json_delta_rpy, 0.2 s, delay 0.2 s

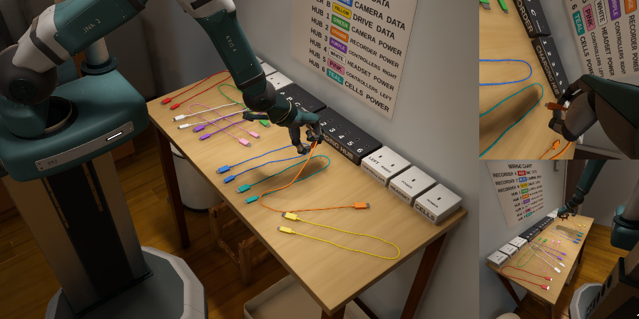R 294 544 85, 42 5 -91, -12 99 -1, 1, tips 18 35 106, 19 58 107, 6 45 63. Base. Camera 940 -87 897, -62 39 -68, 57 82 -5

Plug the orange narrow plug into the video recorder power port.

{"arm": {"grip": 0.00}, "base": {"forward": -52.4, "left": 0.0, "turn_left": -0.1}}
